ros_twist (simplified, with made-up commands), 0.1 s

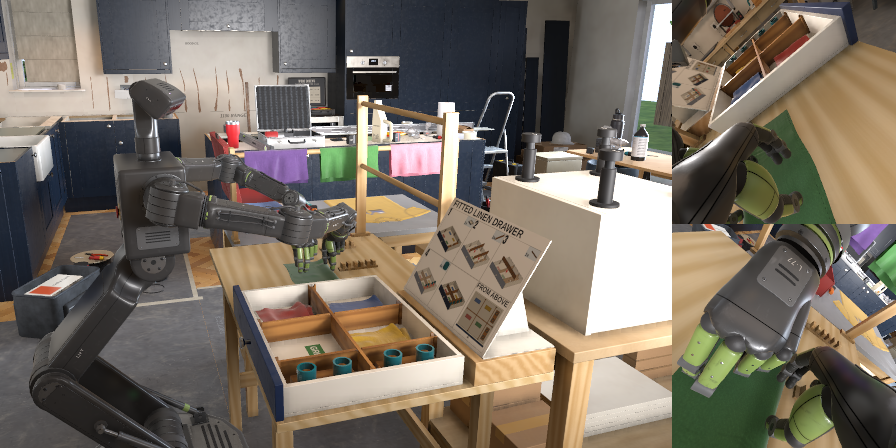R 569 23 46, 1 2 -100, 13 99 2, 44, tips 15 18 124, 24 76 125, 6 76 125, -10 40 66, -21 39 60. L 471 45 43, 0 -2 -100, 3 100 -2, 43, tips 15 -18 124, 24 -76 125, 6 -76 125, -10 -40 66, -22 -39 59. Base. Camera -112 -1675 717, 37 89 -28, 92 -38 0

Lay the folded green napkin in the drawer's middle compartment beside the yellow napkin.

right_twist: {linear: {x: -0.006, y: 0.013, z: -0.033}, angular: {x: 0.01, y: 0.00, z: 0.11}}
right_gripper: {position: 0.044}
right_thumb: {thumb_x: 0.000, thumb_y: 0.000, thumb_z: 0.000}
right_index: {index_x: 0.000, index_y: 0.000, index_z: 0.000}
right_middle: {middle_x: 0.000, middle_y: 0.000, middle_z: 0.000}
right_ring: {ring_x: 0.000, ring_y: 0.000, ring_z: 0.000}
right_little: {little_x: 0.000, little_y: 0.000, little_z: 0.000}
left_twist: {linear: {x: 0.000, y: -0.016, z: -0.045}, angular: {x: 0.00, y: 0.00, z: -0.15}}
left_gripper: {position: 0.043}
left_thumb: {thumb_x: 0.000, thumb_y: 0.000, thumb_z: 0.000}
left_index: {index_x: 0.000, index_y: 0.000, index_z: 0.000}
left_middle: {middle_x: 0.000, middle_y: 0.000, middle_z: 0.000}
left_ring: {ring_x: 0.000, ring_y: 0.000, ring_z: 0.000}
left_little: {little_x: 0.000, little_y: 0.000, little_z: 0.000}
cmd_vel: {linear: {x: 0.000, y: 0.000}, angular: {z: 0.00}}
